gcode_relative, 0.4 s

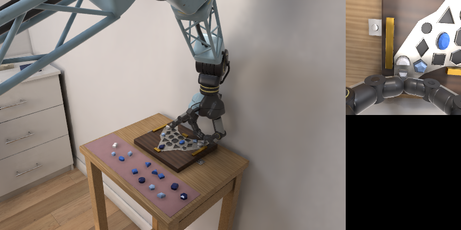R 869 -10 919, 0 0 -100, 11 99 0, 0, tips 0 -11 159, 30 125 157, 0 9 161, -30 124 157. Camera 155 -405 1449, 70 53 -48, 61 -79 3

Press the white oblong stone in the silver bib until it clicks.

G91 G1 X0.1 Y0.2 Z-14.5
M100 (thumb) 0.0 -1.2 -0.7
M100 (index) 0.0 -6.4 5.4
M100 (middle) 0.0 -0.5 -1.6
M100 (ring) 0.0 -5.0 3.6
